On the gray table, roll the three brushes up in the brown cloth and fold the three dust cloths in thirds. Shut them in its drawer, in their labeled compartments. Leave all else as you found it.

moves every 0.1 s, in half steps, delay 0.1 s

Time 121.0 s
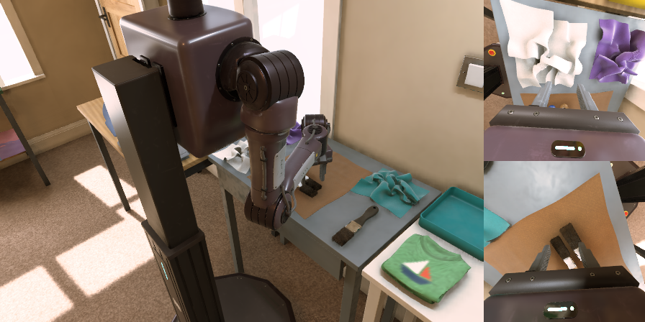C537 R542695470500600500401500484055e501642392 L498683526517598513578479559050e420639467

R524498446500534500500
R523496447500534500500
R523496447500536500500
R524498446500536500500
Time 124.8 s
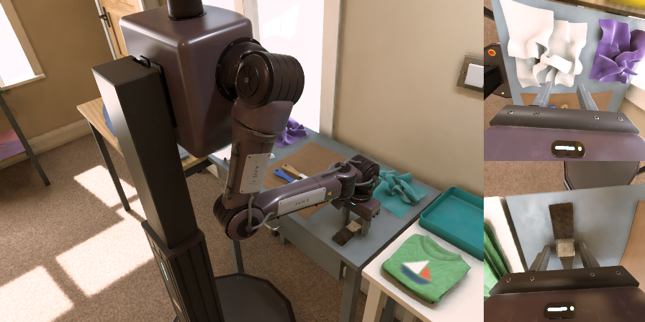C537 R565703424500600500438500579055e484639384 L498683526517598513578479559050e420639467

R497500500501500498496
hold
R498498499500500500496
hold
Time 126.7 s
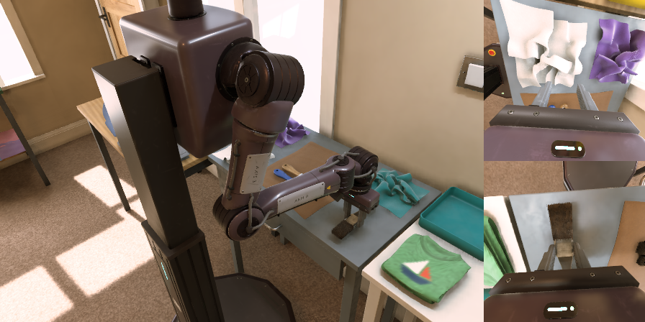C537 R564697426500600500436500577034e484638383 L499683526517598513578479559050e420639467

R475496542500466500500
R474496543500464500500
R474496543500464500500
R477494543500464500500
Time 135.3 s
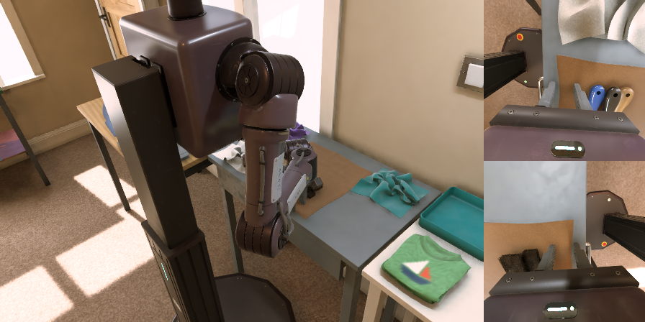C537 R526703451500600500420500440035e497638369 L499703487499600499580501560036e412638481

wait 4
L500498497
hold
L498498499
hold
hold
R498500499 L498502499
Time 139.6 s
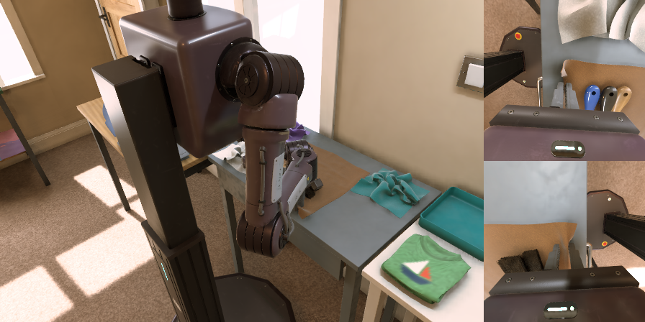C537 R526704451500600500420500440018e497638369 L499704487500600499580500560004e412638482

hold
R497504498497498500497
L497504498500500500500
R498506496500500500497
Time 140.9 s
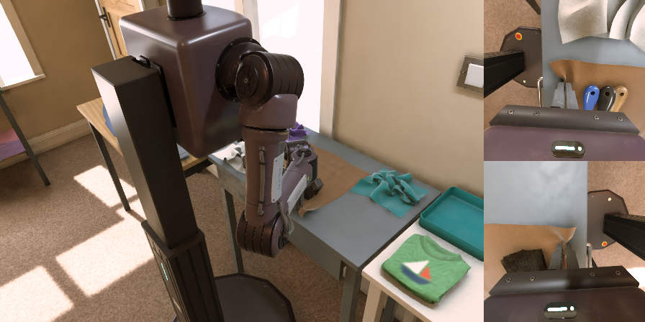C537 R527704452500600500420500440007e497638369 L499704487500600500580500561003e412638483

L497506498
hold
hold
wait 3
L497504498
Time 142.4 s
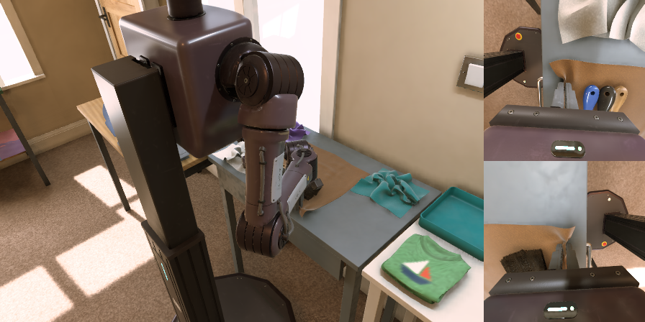C537 R526704451500600500420500440007e497638369 L499704487500600500580500561003e412638483

R500486497500500500504 L499490502
R500482500 L503482502
R502480501 L503480502
R506480502499500502504 L505480504
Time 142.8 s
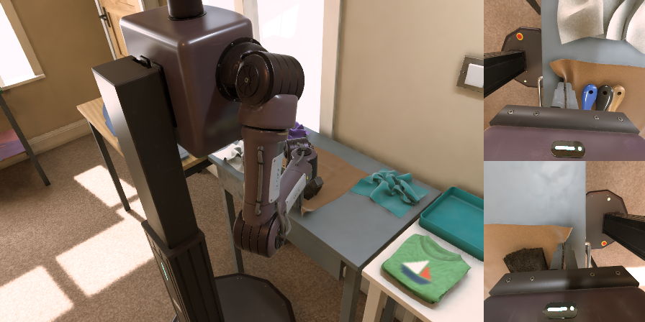C537 R527702451500600500420500440002e496638369 L499702487500600499580501561003e413638480

R508480506 L508480509
R511478509 L511478509
R513480510 L511480509
R512484507 L511484509
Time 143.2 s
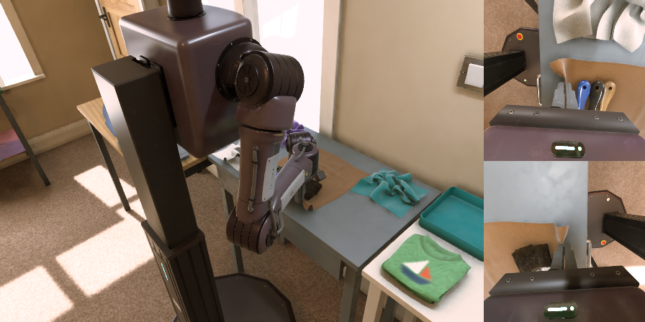C537 R528697453499600500420499440002e492638374 L501698489500600499580501560003e415639476

R511486509 L511486509
R511486509 L511486509
R511486509 L510488510
R511488509 L511488509
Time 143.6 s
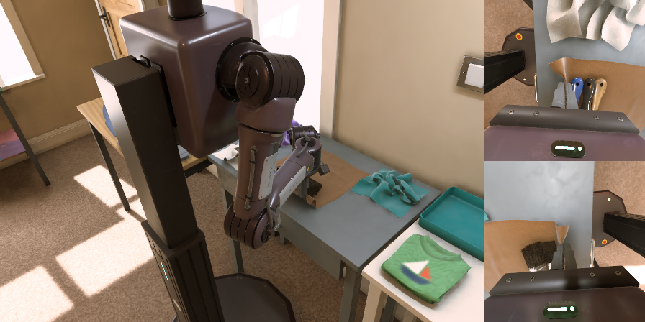C537 R532694455499600500420499440002e490639379 L505694491500600499580501561003e419640473

R511488509 L511488509
R511488509 L513488510
R513488510497500500500 L514488511500500503500
R514488511 L514488511
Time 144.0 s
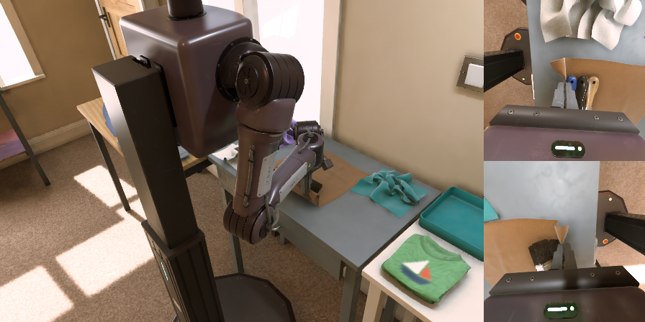C537 R534691457499600499420499440002e490640383 L507692493499600499580501560003e424640472

R514488511499500502500 L514488511498500503500
R514488511499500502500 L513488510
R513490510499500502500 L513490510499500502500
R508494506499500502500 L506494505
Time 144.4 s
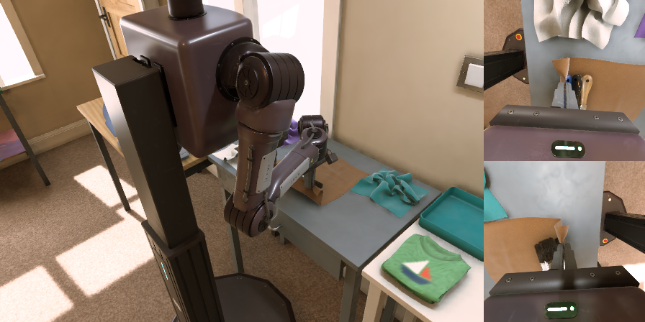C537 R538689460498600498420497440002e490641389 L511689496497600498580504560003e430641470

hold
R498498499
hold
hold
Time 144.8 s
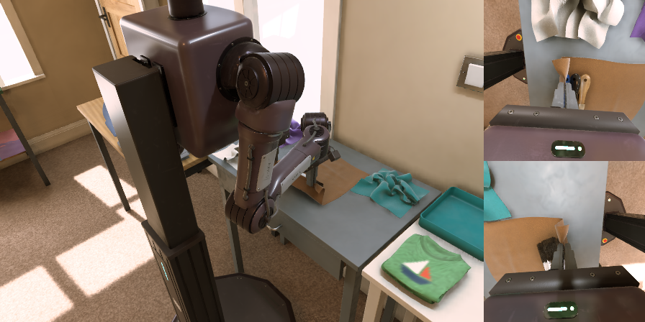C537 R539688461497600497420496440002e490641390 L512689496497600498580504560003e430641470

hold
L499500502
L500500503
hold
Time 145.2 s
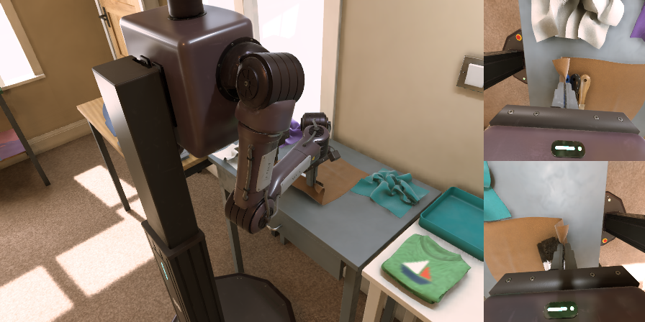C537 R539688461497600497420496440002e490641390 L512689497497600498580504560003e430641470

hold
hold
hold
Le491500511
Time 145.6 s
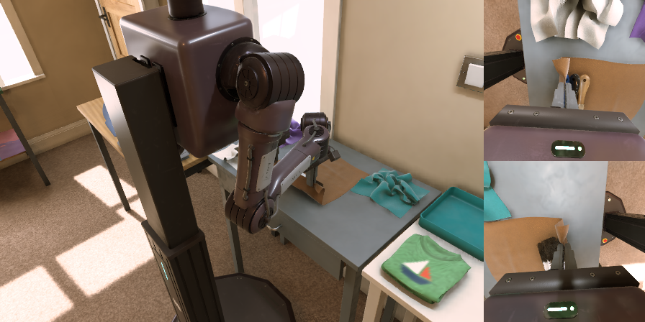C537 R539688461497600497420496440002e490641390 L512689497497600498580504560003e431641470

Le484502521
Le484502521
Le487502520
Le489500521
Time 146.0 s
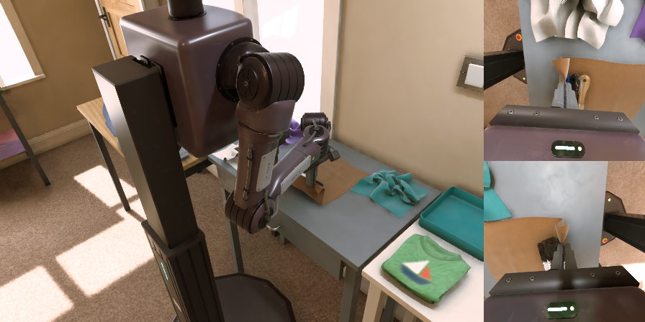C537 R539688461497600497420496440002e490641390 L512689497497600497580504560003e428641473

hold
Re510502487
Re517502478
Re519502479
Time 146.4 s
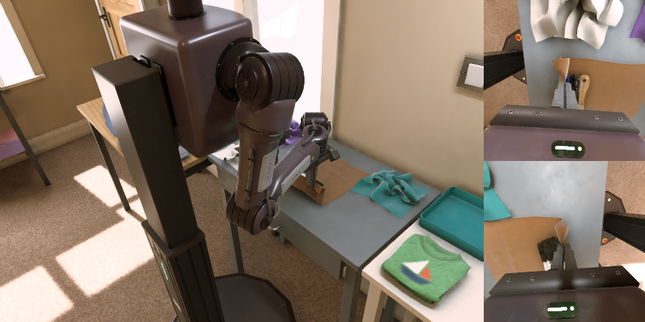C537 R539688461497600497420496440002e491641389 L512689497497600498580504560003e426641476

Re519502482
Re519502485
R504500501499500502500 L500498503499500502500
R509500505 L508498506498500503500
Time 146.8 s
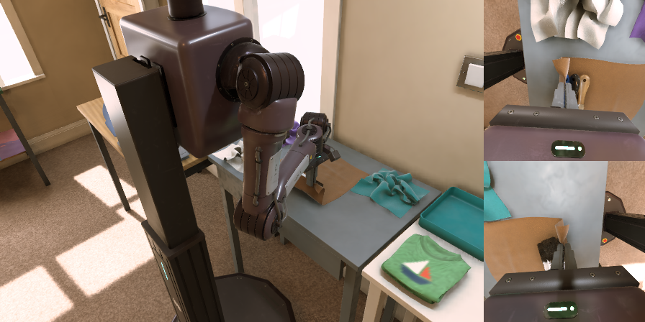C537 R539688461497600497420496440002e496641385 L512689497496600497580505560003e427642476

R511500509498500503500 L511500509498500503500
R513500510498500503500 L513500510498500503500
R513500510498500503500 L511498509
R512500507498500503500 L511498509498500503500
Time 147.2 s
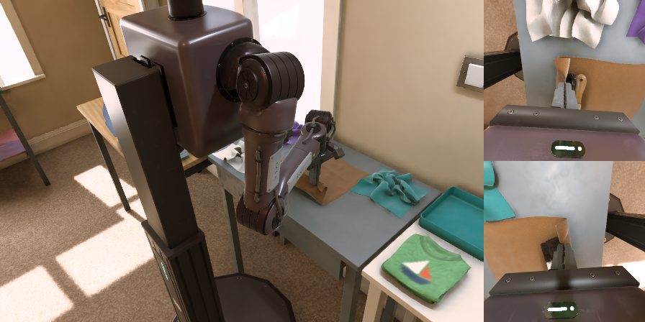C537 R542689463494600495420493440002e497642390 L515689499494600495580508560003e432642476

R512502507498500503500 L511500509498500503500
R512504507496500505500 L511504509496500505500
R511506509495500506500 L510506510497500508500
R511506509495500506500 L508506509497500508500
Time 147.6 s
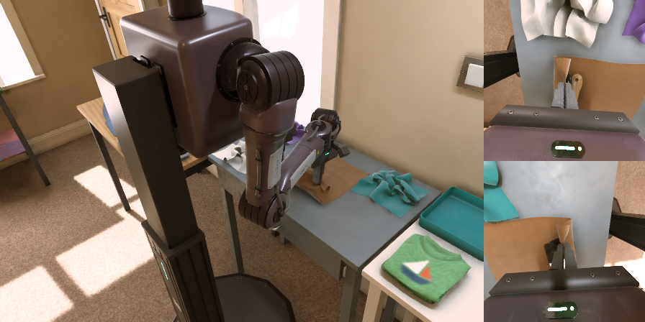C537 R545689465491599493421489440002e498642394 L517689501491599493579512560003e436642476

R512506507495500506500 L511506509496500505500
R510506507495500506500 L510506507495500506500
R511508509496500505500 L510508507495500506500
R512510507495500506500 L511510509495500506500
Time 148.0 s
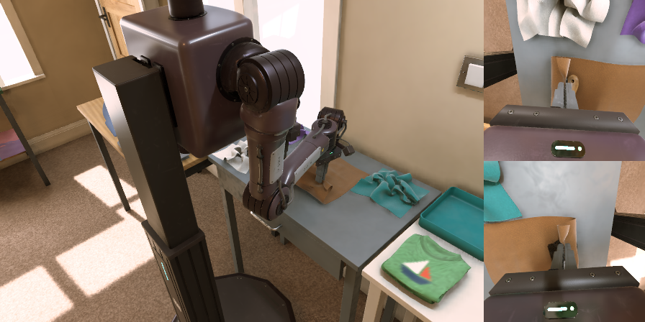C537 R547691467486598490422482441002e500642400 L520691503486598489578518559003e442642477

R513510510495500506500 L513512510495500506500
R513510510494500505500 L513510510495500506500
R509508505495500504500 L508506506496500505500
hold
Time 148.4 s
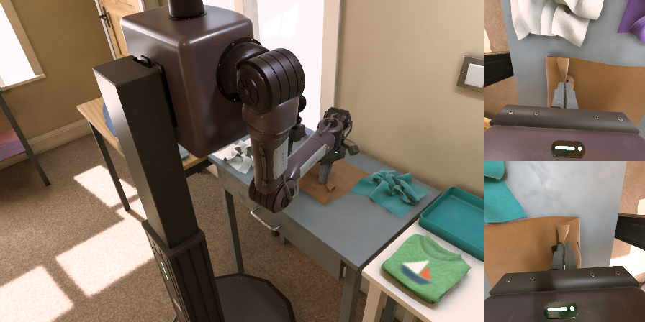C537 R550694469481597485423476441002e504642405 L523694505481597485577524559003e449642479

hold
L496498499
R498498499
hold
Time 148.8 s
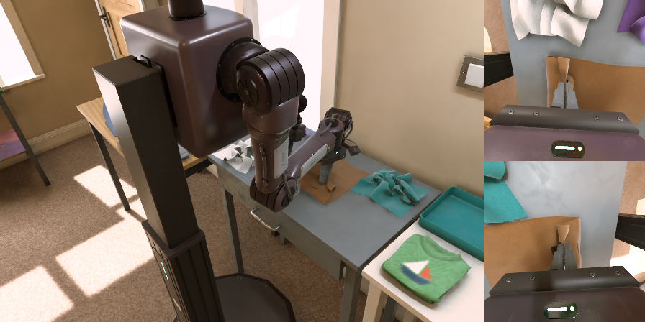C537 R550694469481597485423476441002e505642406 L523694505481597485577524559003e450642479

hold
R498500499500500500520 L500500500500500500520
L498498499
hold
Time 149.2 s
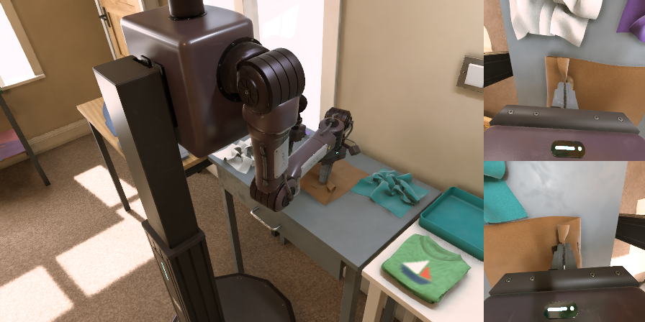C537 R550694469481597485423476441002e505642406 L523694505481597485577524559003e450642479

hold
R498498499
hold
hold
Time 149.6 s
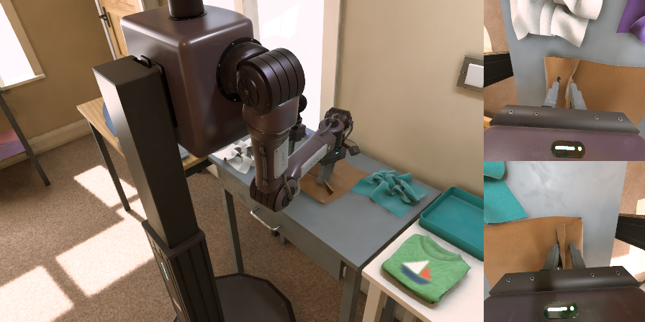C537 R550694469481597485423476442022e505642406 L523694505481597485577524559023e450642479

hold
hold
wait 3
R506500505502500497500 L506500502504500498500
R514502511506500495500 L514502508506500495500
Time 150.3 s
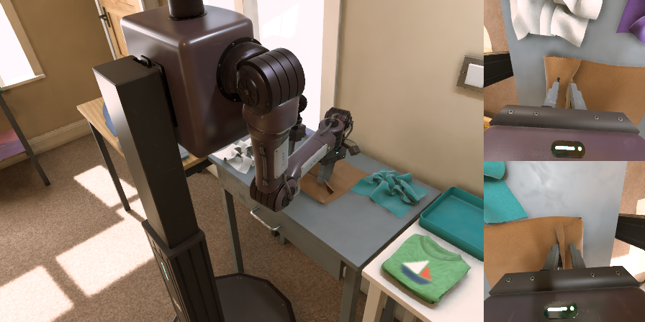C537 R551694470482597486422477441022e505642406 L524694505481597486577523559023e450642480

R517502513505500494500 L517502513506500492500
R517502513506500492500 L517502513506502492500
R517502513506500492500 L517502513506502492500
R519500515507500490500 L521502516507500490500
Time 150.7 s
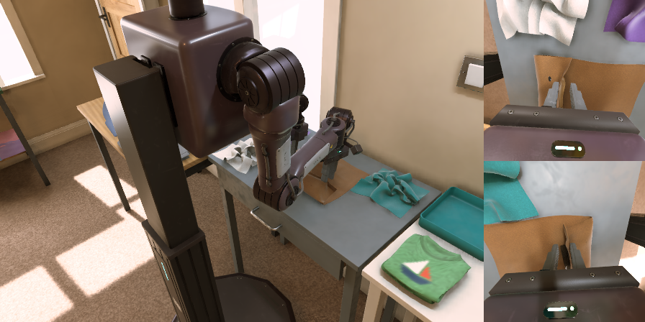C537 R555695472486599490421483441022e507642406 L527695508486599490579517559023e450642482

R521500516507500490500 L521500516507500490500
R519500515507500490500 L519500515506500492500
R513500510 L511500509
L503500502
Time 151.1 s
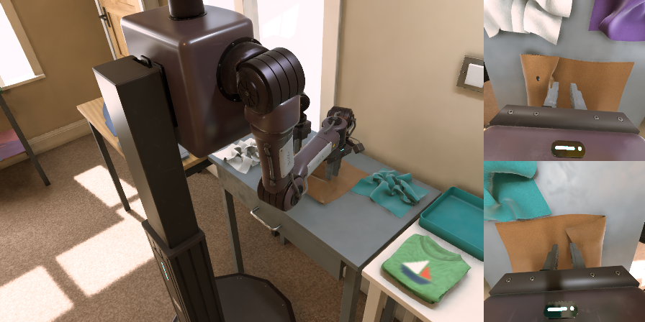C537 R559695476493600495421491440022e510642406 L532695512492600495580510560023e451642485

L500498500501500498500
L498498499
hold
hold
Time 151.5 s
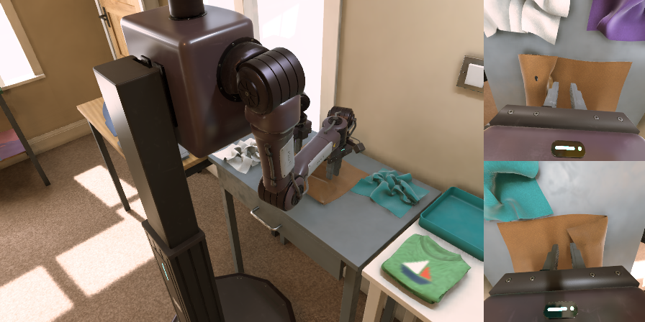C537 R559695476493600495421491440022e510642406 L532695512493600495580509560023e451642485

R521498516504500495514 L522498517502498494514
R544496534506500492500 L544496534505498491500
R554494541507500490500 L554494541506500492500
R551494542507500490500 L552494540506500492500
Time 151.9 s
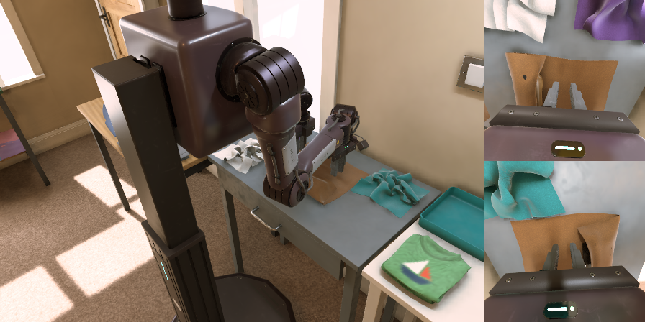C537 R567695482497600498420497440028e515641410 L540695518497600498580503560023e456640489

R544498534 L544498534503500492500
R536500528 L536502528
R535502527 L535502527
R535504527 L535502527
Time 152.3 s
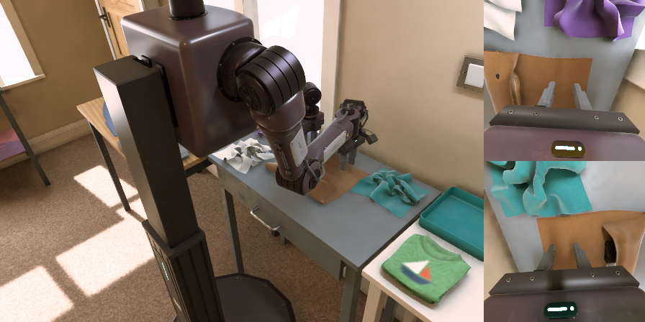C537 R575695489500600500420500440036e521638415 L548695524500600499580500560037e462638493

R536504528 L535504527
R533504526 L533504526
R519500515 L519500515
L505498504
